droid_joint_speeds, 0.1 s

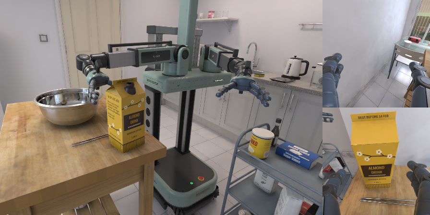R joints 85 87 122 67 -94 -5, 313 -669 165, 91 17 -39, 18 -98 0, 120, tips 0 -69 146, 12 68 147, -12 69 147. L joints -35 87 133 61 -22 26, 641 -338 208, 56 -79 -23, -81 -58 0, 126, tips 0 75 146, 12 -74 146, -12 -74 147. Torso joints 684. Camera 984 -902 386, -77 53 -36, 56 83 5

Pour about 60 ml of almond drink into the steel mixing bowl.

[-0.25, -0.10, -0.001, 0.02, 0.27, 0.00, 0.11, 0.000, 0.017, 0.002, 0.000, -0.020, 0.006, 0.000, -0.015, 0.006, 0.00, 0.00, 0.000, 0.00, 0.00, 0.00, 0.00, 0.000, 0.000, 0.000, 0.000, 0.000, 0.000, 0.000, 0.000, 0.000, 0.000]
